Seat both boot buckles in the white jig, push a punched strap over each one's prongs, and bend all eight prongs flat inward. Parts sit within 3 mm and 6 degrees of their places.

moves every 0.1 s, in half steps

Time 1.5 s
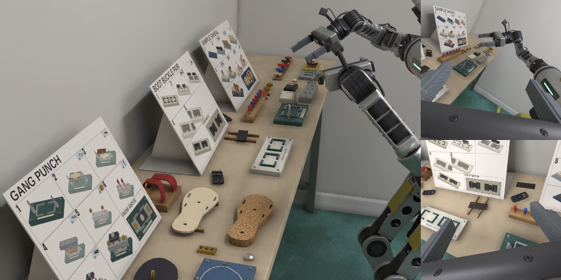C523 R578629746416550479473496596110e667627809 L587606629501507600596473501110e637653568

hold
B504500496
B516500486
B531499473
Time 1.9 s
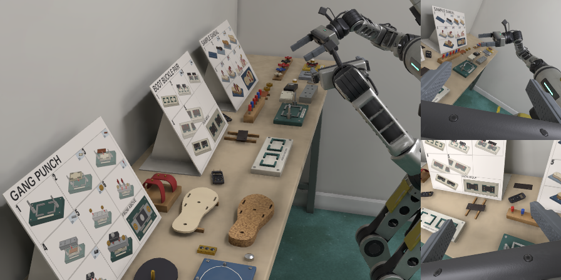C523 R576628749415549481476496597110e667627809 L582606631504507600596473498110e632653568

R495504502 B545498461
L494502504 B554498453
B558498450
B557498450
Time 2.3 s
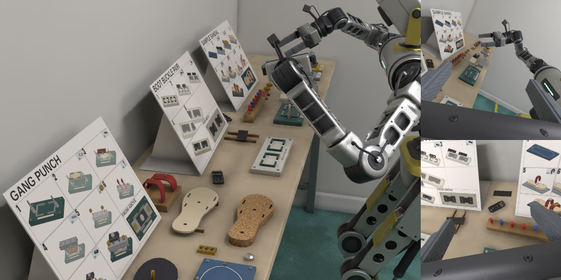C523 R563629765414550493490496599110e662628812 L552606648517507598595473485110e597653578

B552498454
B543498463
B529499475
L503498497 B513499488
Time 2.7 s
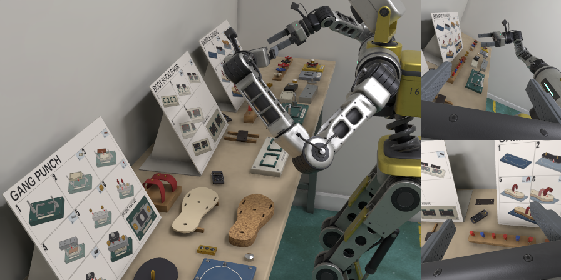C523 R555629778413550501499497600110e659628815 L533606663527507596593473476110e567653590

R503496497
L506498496
hold
hold
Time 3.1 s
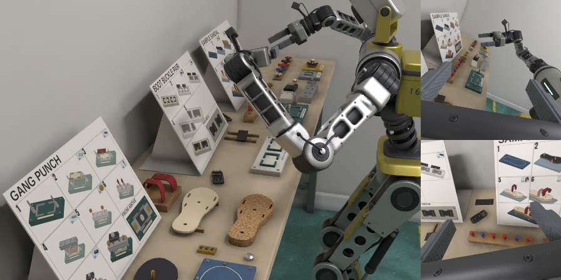C523 R556629778413550501500496600110e659627815 L534606662527507596593473476110e567653590

hold
hold
L495510496495500502460
L490524489489500504460
L483542479480498506460
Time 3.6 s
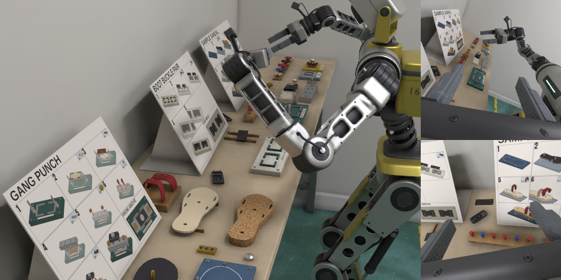C523 R556629778413550501500496600110e659627815 L533609661527511596594474477070e566653590

L477560473470496509478
L468578462462496512500
L463590455457496514500
L460596452454494515500
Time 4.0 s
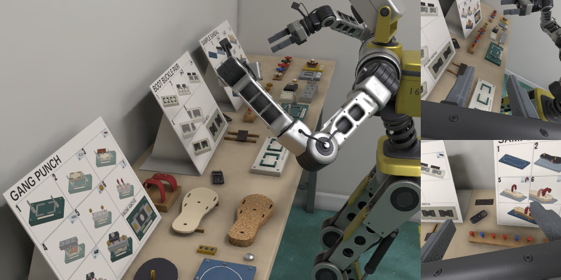C523 R556629778413550501500496600110e659627815 L527624654522537590596476486048e568648585

L459598449453494517500
L459598449453494517500e509474480
L459596449453494517500e510468476
L458594447453492517500e510478482
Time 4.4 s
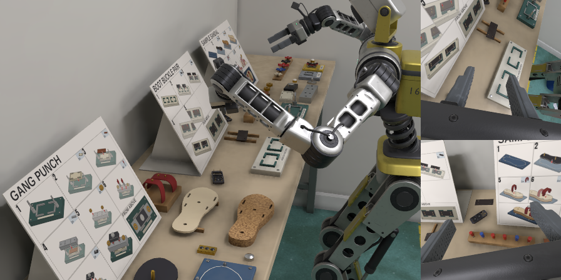C523 R556629778413550501500496600110e659627815 L518645643513567573599485497048e570643581

L458592447453492517500
L462590453458494517500
L467586460465494515500
L479574469474496510500
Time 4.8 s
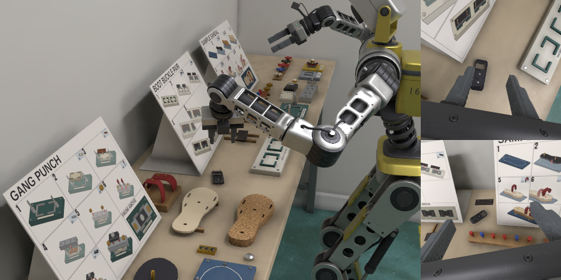C523 R556629778413550501500496600110e659628815 L510665633501587549600497505048e572642579

L485560480482498505500
L491542490492498503500
L497526497
L500510500
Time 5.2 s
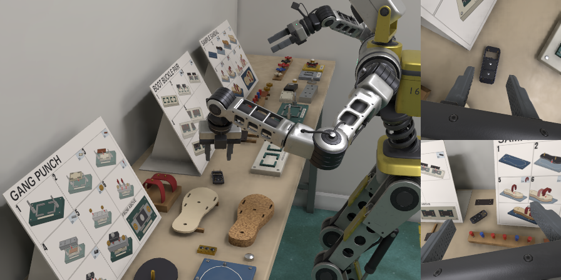C523 R556629778413550501500497600110e659628815 L508674630498590543600500506048e573644579

hold
hold
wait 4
L502500501
hold
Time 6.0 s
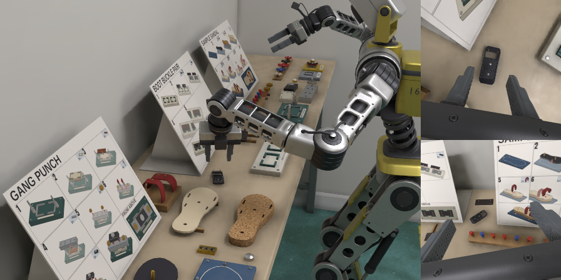C523 R556629778413550501500496600110e659627815 L508675630498590543600500506048e573644579

hold
hold
L498514504
L500530509
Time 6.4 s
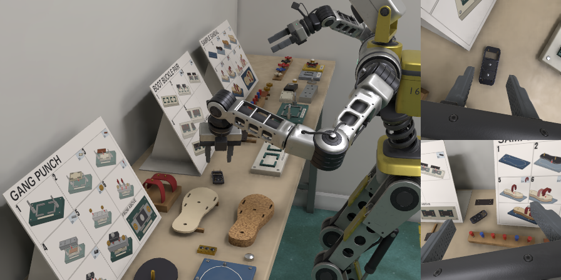C523 R556629778413550501500496600110e659627815 L508677630497590543600500506048e573644579

L499552517
L499564522498498499500
L500560520
L500546515
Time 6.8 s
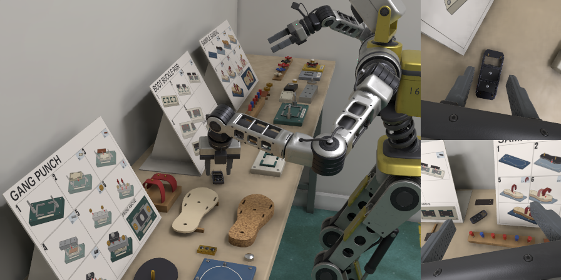C523 R556629778413550501500496600110e659627815 L508688634497591542600500507048e574649581

L500530509
L500516504
hold
hold
hold
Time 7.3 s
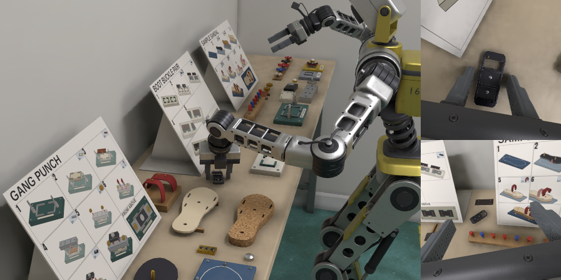C523 R556629778413550501500496600110e659627815 L508692635497591542600500507048e574650581

L500500500499500502460
L500500500499500502460
L500500500500500500466
hold
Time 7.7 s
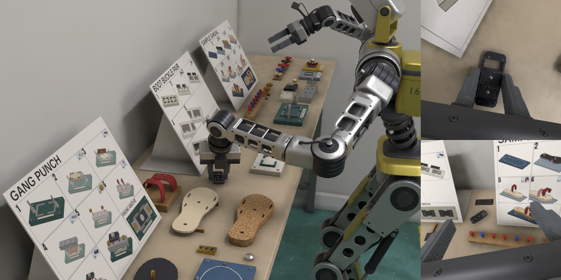C523 R556629778413550501500496600110e659627815 L508692635497591542600500507033e574650581

L500496500
L501492498
L499480497
L499466497
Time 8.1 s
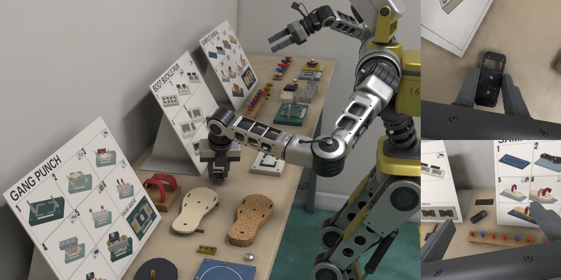C523 R556629778413550501500496600110e659627815 L508689635497591542600500507033e574649581

L503450499
L510440502500502500500
L525440513500506500500
L545452526500512500500
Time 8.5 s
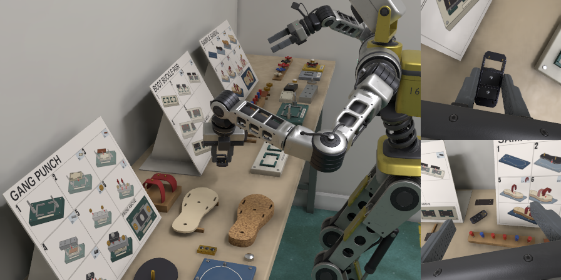C523 R556629778413550501500496600110e659627815 L512677637498591541600500504033e573646580

L567468538500516500500
L584486547501520498500
L596496555501524498500
L601500559501526498500
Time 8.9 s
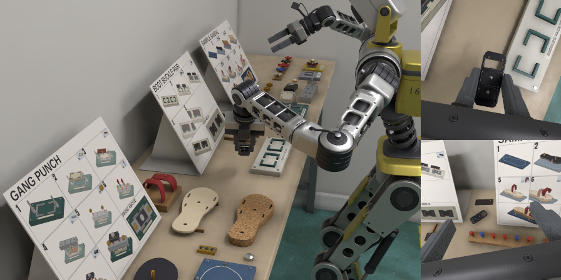C523 R556629778413550501500496600110e659627815 L527674646503591541600500491033e577644576

L596504555501524498500e510512498
L584510547503520499500
L563518536503516499500
L540528524501512498500
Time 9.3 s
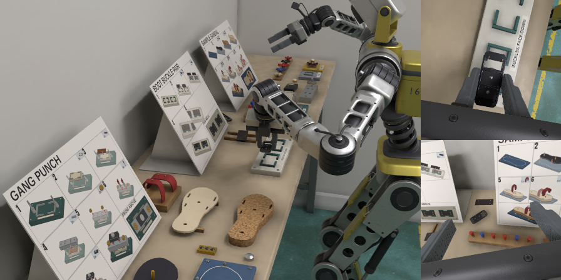C523 R556629778413550501500496600110e659627815 L546677657510591541597500475033e578646576

L522536514
L509536504500502500500
L502530501
L500520500
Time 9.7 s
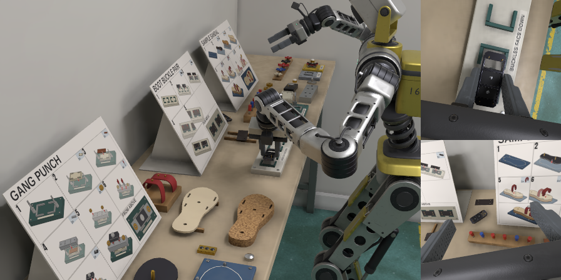C523 R556629778413550501500496600110e659627815 L548684658511591541596500473033e580648576

L500512500
hold
hold
hold
L500502504
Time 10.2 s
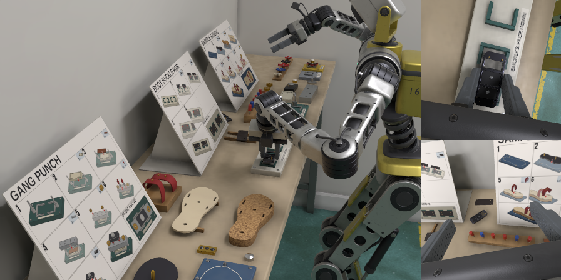C523 R556629778413550501500496600110e659627815 L547685658511591541596500474033e580648576

L500506509
L500510509
L500512504
L501512503
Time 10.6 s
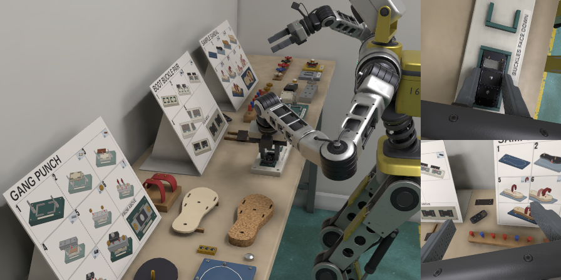C523 R556629778413550501500496600110e659627815 L548687659511591541596500473033e580650577

L500510500
L500506500
hold
hold
L500500500
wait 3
L500500500500500500512
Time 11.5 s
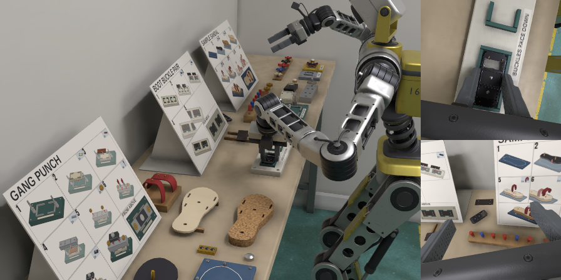C523 R556629778413550501500496600110e659627815 L548687659511591541596500473033e580650577

hold
hold
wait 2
L500496500
L502488501
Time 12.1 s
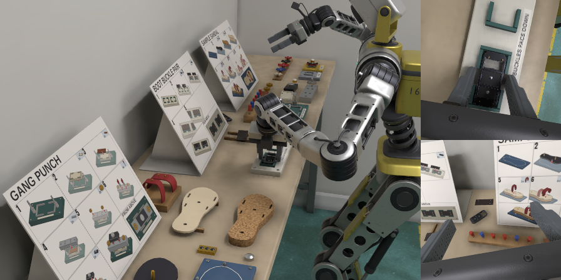C523 R556629778413550501500496600110e659627815 L548687659511591541596500473045e580650577

L502470501
L498456506500498500500
L493452521499496502500
L486456542497492501500
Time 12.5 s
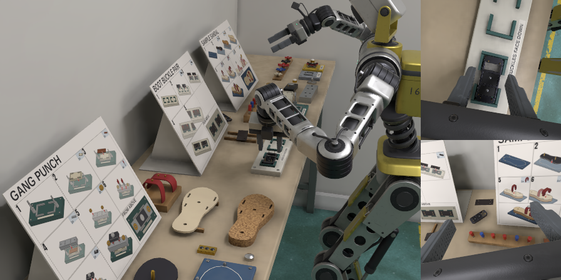C523 R556629778413550501500496600110e659627815 L547679661510591541597501475045e577650579

L480468567497486503500
L473480588496480505500
L467492606495476507500
L464498613495474507500
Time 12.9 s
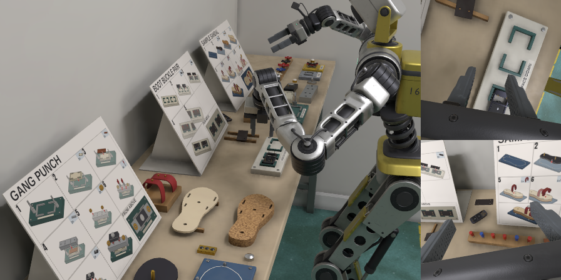C523 R556629778413550501500496600110e659627815 L541674679502592538599503488045e562656597

L463500615495474507500
L463500615497474507500
L463500615497474507500
L463500615498474506500
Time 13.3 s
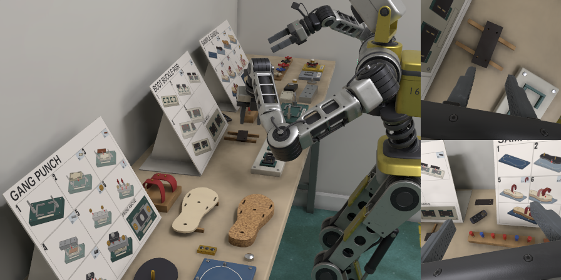C523 R556629778413550502500496600110e659627815 L534674703491594534600507507045e552656622

L465500616500474504500e486490614
L465502616503476503500e495488613
L465502616504476502500
L463502615504476502500
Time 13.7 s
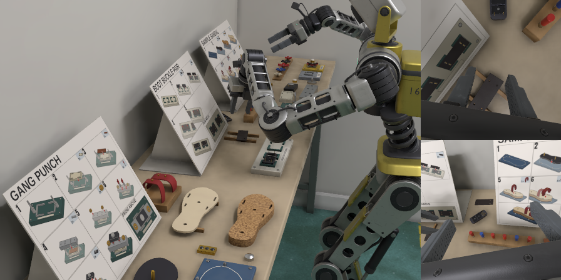C523 R556629778413550502500496600110e659627815 L527674725484593532597509523045e549653647

L463502615504476502500
L467504606504476502500
L473506588504480502500
L480508566504486502500
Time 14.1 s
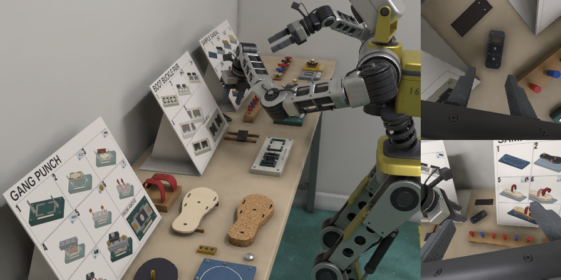C523 R556629778413550502500496600110e659627815 L519674750478593530591509541045e553644668

L487510540502492501500
L491508520502496501500
hold
L497502501
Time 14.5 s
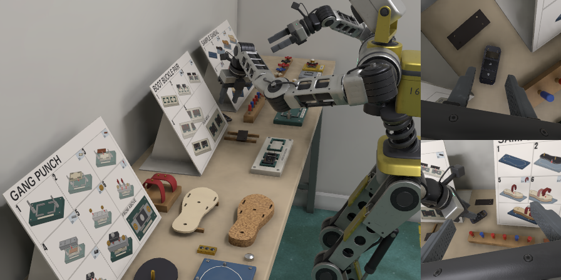C523 R556629778413550501500496600110e659627815 L517676756476592529589509544045e555641674

hold
hold
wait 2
L498502499
hold
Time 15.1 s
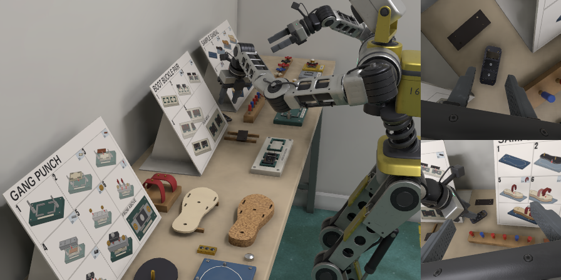C523 R556629778413550501500496600110e659627815 L517676756476592530589509544045e555641674

hold
hold
L498514504
L495528507500498500500
L491546511
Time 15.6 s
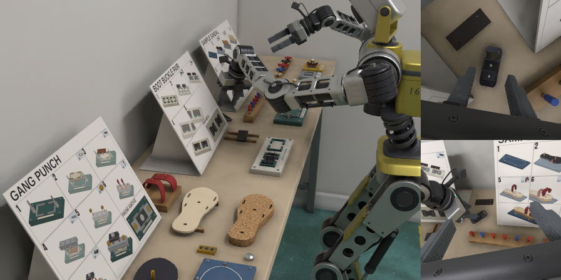C523 R556629778413550501500496600110e659627815 L517679757476592530589509545045e556642674

L488556512500496500500e512504514
L491554511e508498512
L493540510
L497524507
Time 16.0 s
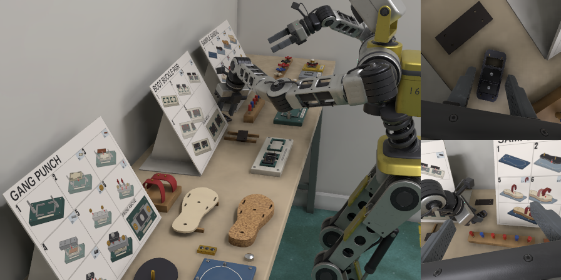C523 R556629778413550501500496600110e659627815 L514690759475592529588509547045e558642677

L500512504
L500504500
hold
hold
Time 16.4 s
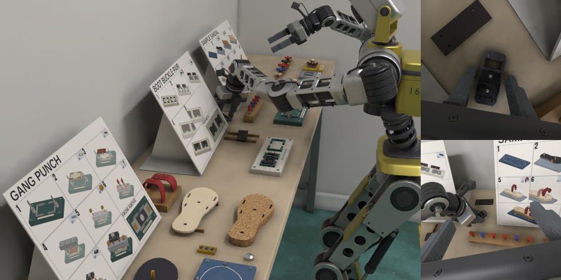C523 R556629778413550501500496600110e659627815 L514691759475592529588509546045e558643678

hold
L500500500500500500460
L500500500500500500460
L500500500500500500460
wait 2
L500496500
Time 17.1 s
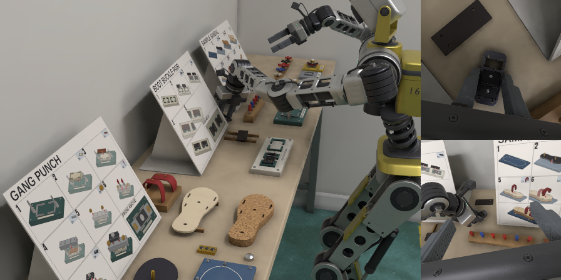C523 R556629778413550501500496600110e659628815 L514691759475592529588509546033e558643678

L500488500
L501472498
L502458496
L506446492500502500500
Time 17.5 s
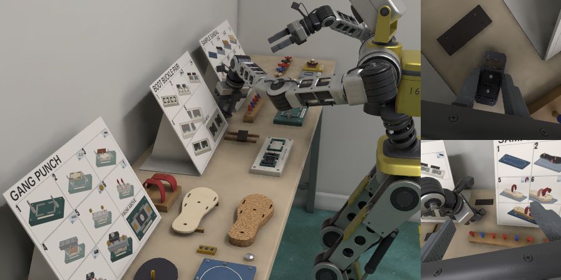C523 R556629778413550501500496600110e659628815 L515686759475592529588509546033e557641677

L510440482500504500500
L518446464498510499500
L530462445498516499500
L542480424497522501500
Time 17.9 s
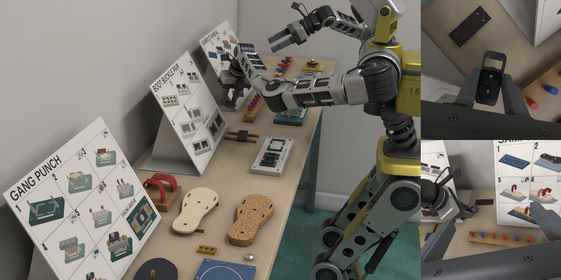C523 R556629778413550501499497600110e659628815 L519675752477592531591509540033e551641668

L549494408496526500500
L554500399496530500500
L555502398496530498500
L555504398496530498500e497532401
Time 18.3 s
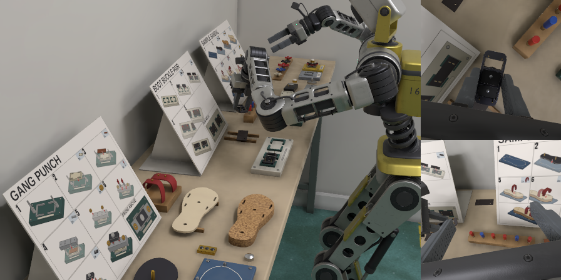C523 R556629778413550501499497600110e659628815 L530674732482593533597511521033e547648646

L557504398496532498500
L557502398499532497500
L557502398500530496500
L557502398500530496500
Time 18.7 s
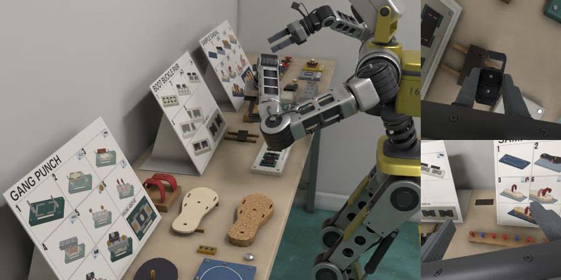C523 R556629778413550501499497600110e659628815 L542674710491593536599511498033e549652625

L556502400502532496500
L550508410502528496500
L542514424502524496500
L530524445501518498500
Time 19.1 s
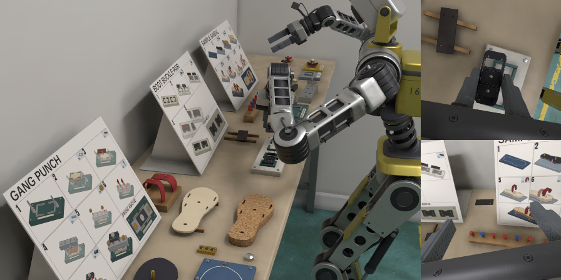C523 R556629778413550501499496600110e659628815 L551675693498593538598509481033e556652604

L520532465501510498500
L509534484501504498500
L504532495
L500526500
